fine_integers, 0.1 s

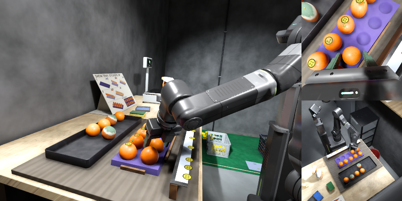R 116 -488 54, -36 -35 -86, -70 71 1, 70. Base. Camera 628 -317 319, -91 -36 -19, -37 93 5
11607,-48777,5382,10090,-24397,2627,6957,0,0,0

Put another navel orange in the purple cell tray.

12885,-48399,8724,10157,-24429,2699,6957,-15,-7,2
